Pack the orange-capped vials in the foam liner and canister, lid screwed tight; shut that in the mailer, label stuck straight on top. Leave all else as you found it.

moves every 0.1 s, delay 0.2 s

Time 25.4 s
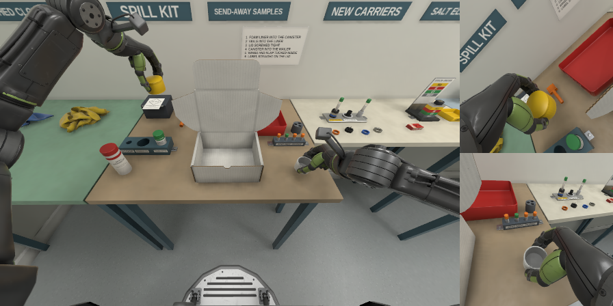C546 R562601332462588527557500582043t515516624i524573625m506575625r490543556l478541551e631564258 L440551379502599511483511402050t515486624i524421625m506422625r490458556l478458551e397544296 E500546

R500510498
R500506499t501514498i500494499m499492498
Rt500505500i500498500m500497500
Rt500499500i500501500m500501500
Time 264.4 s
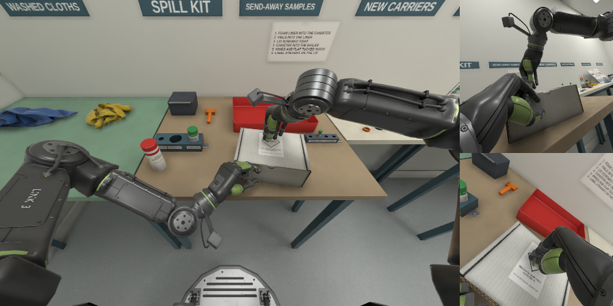C546 R531581345490600500498500600000t512543624i521547624m504550625r488551622l473553609e606541294 L520593317582542539482583447005t515468625i516439625m506456574r490460566l478461560e409565304 E500546

R498508490t502501500i500503501m500501500
R497507481m500501501 Lr500501499
R497508477t503507497i500498499m500499500
R497508476t504514494i499493497m500496499
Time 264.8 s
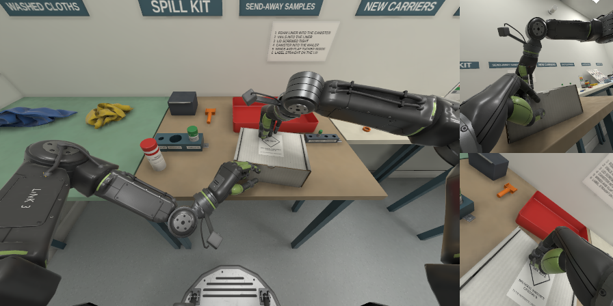C546 R528584351490599501498499600000t512542624i521549625m504550624r488551622l473553609e604541296 L520593317582542539482583447005t515468625i516439625m506456574r490459567l478461560e409565304 E500546

R497507475t504516494i499492497
R498507474t504518493i499492496m501495499
R498507475t505517493m501496499
R498507476t505517493
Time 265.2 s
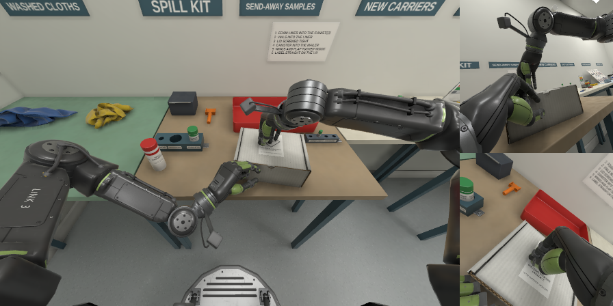C546 R527584342490600502498498600000t512544623i521548625m503550624r488551622l473553609e606541295 L520593317582542539482583447005t515468625i516439625m506456574r490460566l478461560e409565304 E500546

R498507479t504518492i498490495m501495498e503499498
R498507483
R499506489
Rt505518492
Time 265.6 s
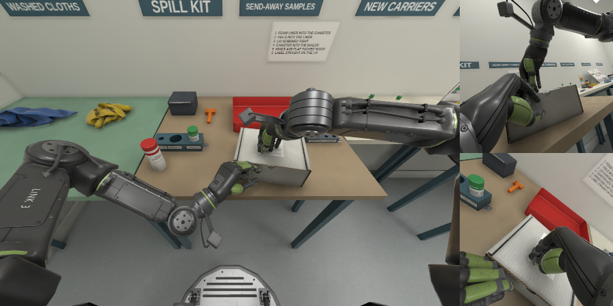C546 R526585334490600502498498600000t513545623i521550625m504550624r488551622l473553609e607541294 L520593317582542539482583447005t515468625i516439625m506456574r490460566l478461560e409565304 E500546

hold
Rt505517492i501489496m500494499
Rt503509496i501493498m499496500
Rt502500499i501499499m499499501
Rt501499500i499500500m499500501 L501499499
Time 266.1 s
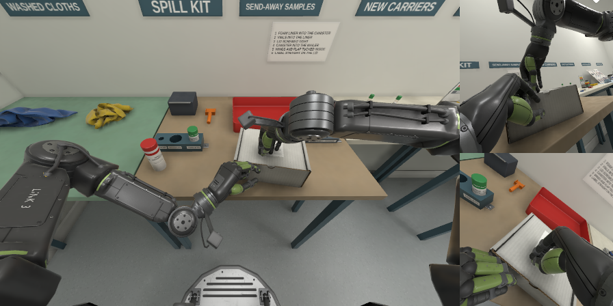C546 R526585332490600502498498600000t513546623i521550625m505551624r488551622l473553609e607540294 L520593317582542539482583447005t515468625i516439625m506456574r490460566l478461560e409565304 E500546

hold
Rt501501499
hold
hold
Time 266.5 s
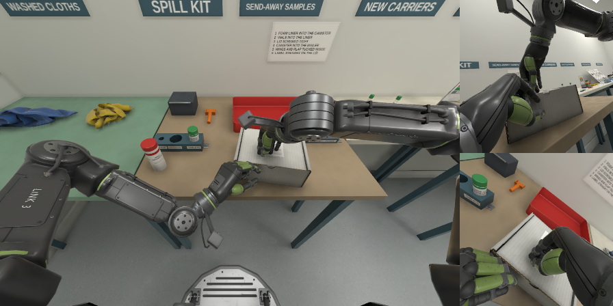C546 R526585332490600501498498600000t513543623i522550625m503550624r488551622l473553609e607540294 L520593317582542539482583447005t515468625i516439625m506456574r490460566l478461560e410565304 E500546

hold
R501503496 L500497497
R501499496t501501500r500501500 L499494494
R502492498t501494501i501507501m499507502r499507501l498506501 L498487493500501501500
R505484499t501482502i502519502m500518502r499518501l498514501 L497480493t500506500i499494501
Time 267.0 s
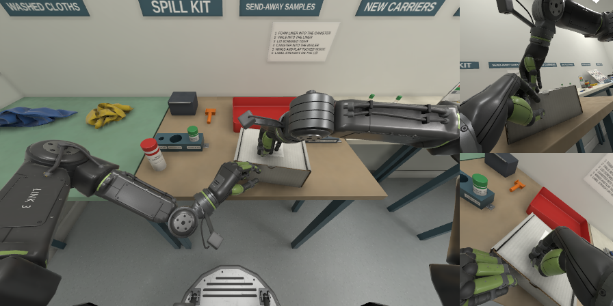C546 R526585332490600501498499600000t513543622i522551626m503550624r488551622l473553609e607540294 L520592316582542539482583447005t515468625i516439625m506456574r490460566l478461560e409565304 E500546

R514479499t501474501i501524501m500522501r500522500l498521500 L493472493500503500500t500516500i499484501e490476496
R523477498i499520499m501517499r501515499l500515500 L489466495500505500500
R533477496m501511499r501511499l501510499 L483463499500507500500
R541478495l502507499 L477463502500509500500i500497499
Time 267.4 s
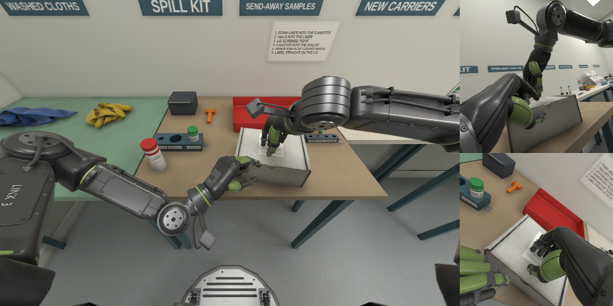C546 R530578331490600500498500600033t514523624i523571627m503570626r487570622l471571610e609538291 L518583313583543536480583448020t515478625i515429626m506456574r490460566l478461560e406558303 E500546

R545479495t501499500e529501462 L474469503500510500500
R545480495 L475477503500510499500
R540482496 L481485503500507499500
R534485497t500501501i499499500m500499500 L487492503500505500500
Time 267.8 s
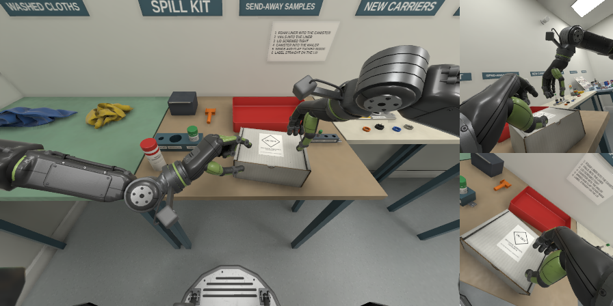C546 R548569330490599501498499600047t514516624i522578626m504577625r488578622l472579609e621538278 L508568314587543525473583451029t515484625i515423625m506456574r490460566l478461560e390545291 E500546

R525490497 L493496501
R515493498
R507496499
L500499500
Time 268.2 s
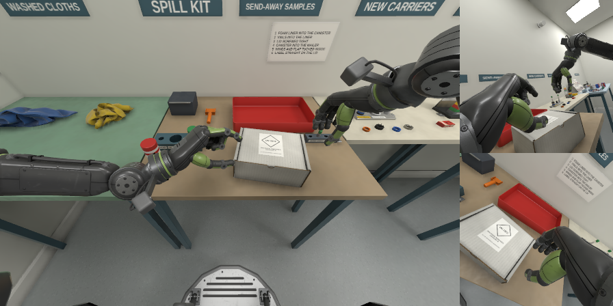C546 R561563329490600500498499600046t515516625i521577626m504577625r488578622l473580609e628541266 L503565315588543519470583453029t515484625i515423625m506456574r490460566l478461560e382546282 E500546

hold
hold
hold
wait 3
R499499499500500501500
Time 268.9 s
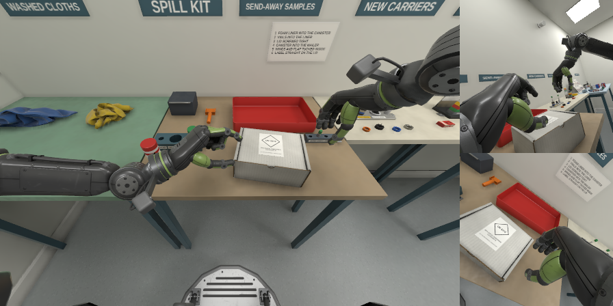C546 R563563329490600500498499600045t515517625i521577626m504577625r488578622l473580609e628541265 L503565315588543520470583453029t515484625i515423625m506456574r490460566l478461560e383546282 E500546

hold
hold
hold
hold
hold
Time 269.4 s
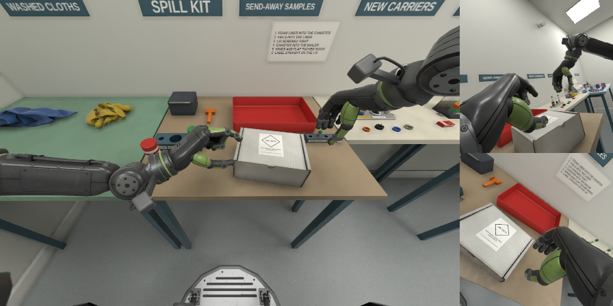C546 R562563329489599500498500600045t515517625i521577626m504577625r488578622l473580609e628541264 L503565315588543520470583453029t515484625i515423625m506456574r490460566l478461560e383546282 E500546

hold
hold
hold
hold
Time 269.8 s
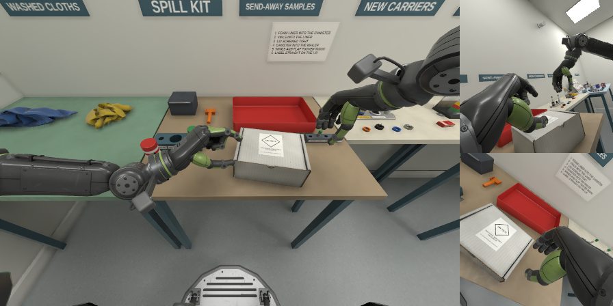C546 R562563329489599500498500600045t515517625i521577626m504577625r488578622l473580609e628541264 L503565315588543520470583453029t515484625i515423625m506456574r490460566l478461560e383546282 E500546

hold
hold
hold
hold
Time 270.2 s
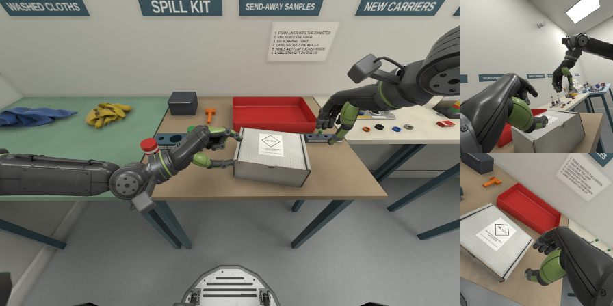C546 R562563329489599500498500600045t515517625i521577626m504577625r488578622l473580609e628541264 L503565315588543520470583453029t515484625i515423625m506456574r490460566l478461560e383546282 E500546

done
